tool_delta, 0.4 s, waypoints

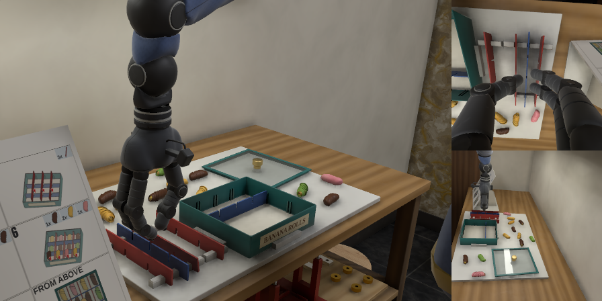R -101 448 855, 1 100 1, -70 1 -72, 12, tips 0 -18 177, 15 16 178, -15 17 178. Base. Camera 533, 2 34 94, 100 -5 0

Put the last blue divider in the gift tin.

R500499527500500500500t500500500i500500500m500499500 B500500500
